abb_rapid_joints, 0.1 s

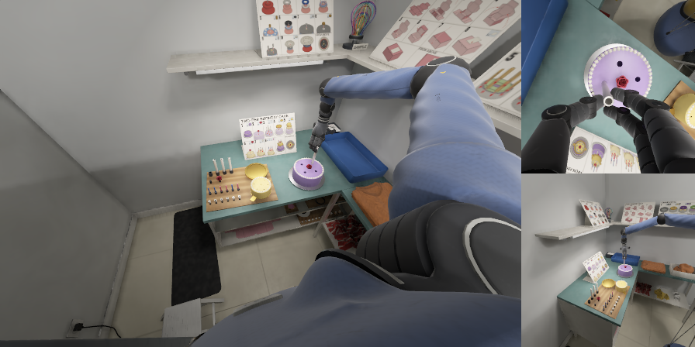R joints 102 64 -126 70 -71 18 -8, 721 -760 220, -8 8 -99, -24 97 9, 2, tips 0 -17 177, 15 13 179, -15 3 176. Torso joints 914. Base. Camera 127 -50 910, 60 -32 -73, -48 -88 0
MoveAbsJ [101.7,64.0,-126.2,70.2,-71.0,17.7,-7.7], vmax, fine, tool0;
g_MoveTo 2.1;
Set_thumb [0.0,-16.6,176.6];
Set_index [15.2,13.2,178.9];
Set_middle [-15.2,2.7,175.7];
Set_torso [914.2];
Set_base [0.0,0.0,0.0];

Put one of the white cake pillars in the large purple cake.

MoveAbsJ [101.3,64.0,-126.2,70.1,-70.7,17.7,-7.5], vmax, fine, tool0;
g_MoveTo 0.0;
Set_thumb [0.0,-9.6,174.2];
Set_index [15.2,2.3,175.0];
Set_middle [-15.2,3.5,175.8];
